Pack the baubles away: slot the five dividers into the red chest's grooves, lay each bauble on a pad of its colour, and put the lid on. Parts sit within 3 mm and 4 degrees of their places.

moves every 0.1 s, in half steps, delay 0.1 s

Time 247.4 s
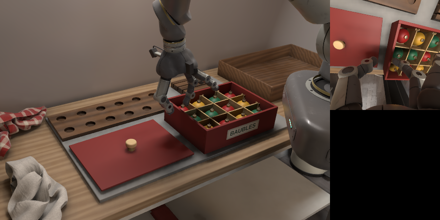C529 R512622477511599509574486566041t500467676i530625657m500531678r470624657e520490398

R444498472498464502500
R444500472498464502500
R446500469498464500500
R446498469498464500500
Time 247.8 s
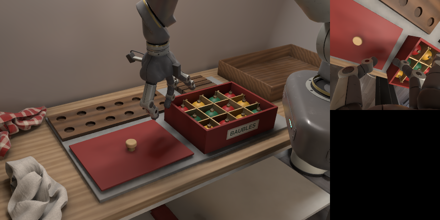C529 R500622471507599510553488584040t500467676i530625657m500531678r470624657e522488395

R444498470498464502500
R446502471498464502500e500502492
R446508471498464500500e497508495
R446518471498466500500e492510502
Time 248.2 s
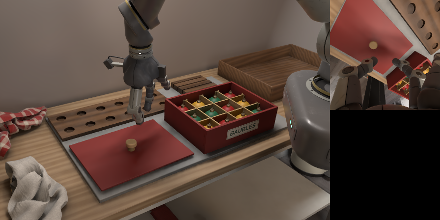C529 R487622464503599511527489596040t500467676i530625657m500531678r470624657e523488393

R451526476498470502500
R465538483498478502500
R479546488500486500500
R490538494500494500500
